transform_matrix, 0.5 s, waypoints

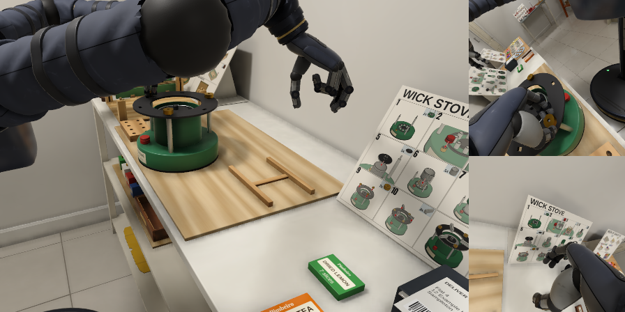R 610 -330 261, 0 1 -100, 77 -64 0, 56, tips 15 11 124, 24 82 125, 6 82 126, -10 40 66, -21 39 60. L 452 169 182, 0 -1 -100, 19 98 -1, 17, tips 15 -31 124, 25 -64 126, 6 -63 125, -10 -42 56, -22 -42 51. Base. Camera 103 -832 479, 48 76 -43, 85 -53 2
right matrix: 0.635 0.772 0.004 0.610 0.772 -0.635 0.010 -0.330 0.010 -0.003 -1.000 0.261; gripper: 0.056; thumb: 0.015 0.011 0.124; index: 0.024 0.082 0.125; middle: 0.006 0.082 0.126; ring: -0.010 0.040 0.066; little: -0.021 0.039 0.060
left matrix: -0.981 0.193 -0.002 0.452 0.193 0.981 -0.008 0.169 0.001 -0.008 -1.000 0.182; gripper: 0.017; thumb: 0.015 -0.031 0.124; index: 0.025 -0.064 0.126; middle: 0.006 -0.063 0.125; ring: -0.010 -0.042 0.056; little: -0.022 -0.042 0.051
base: 0.000 0.000 0.000

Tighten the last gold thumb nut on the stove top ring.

right matrix: 0.635 0.772 0.003 0.610 0.772 -0.635 0.010 -0.330 0.010 -0.004 -1.000 0.261; middle: 0.006 0.082 0.125
left matrix: -0.599 0.801 -0.018 0.452 0.801 0.599 0.001 0.169 0.011 -0.014 -1.000 0.182; gripper: 0.002; thumb: 0.017 -0.043 0.121; index: 0.023 -0.054 0.123; middle: 0.006 -0.057 0.123
